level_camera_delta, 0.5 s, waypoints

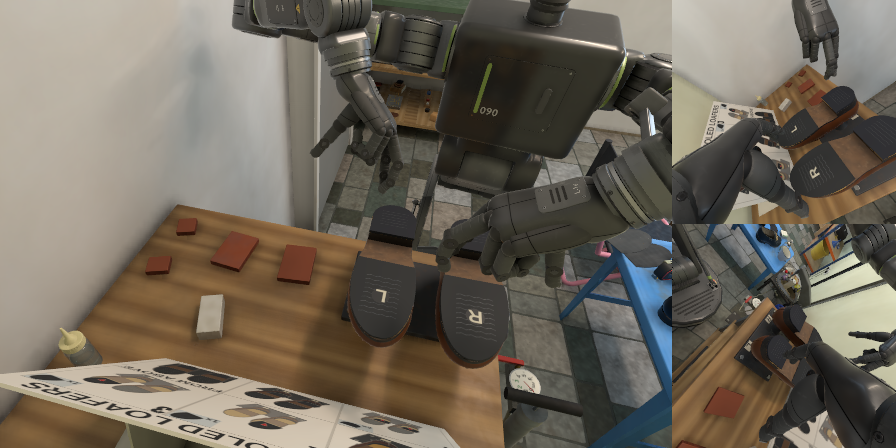R 39 361 498, -35 90 -26, 91 26 -33, 96, tips 15 -12 123, 26 105 124, 6 106 125, -10 41 66, -22 39 59. L 198 334 280, 0 100 0, 97 0 -22, 96, tips 15 12 123, 24 -106 124, 6 -106 125, -10 -40 66, -21 -39 60. Base. Camera 578, 3 70 71, 100 -4 0

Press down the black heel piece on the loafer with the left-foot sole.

R442454539500500500500t500500500i498501499m500500500r500500500l500500500 L499501500t500499500i500500500m500500500r500500500l501500499 B500500500
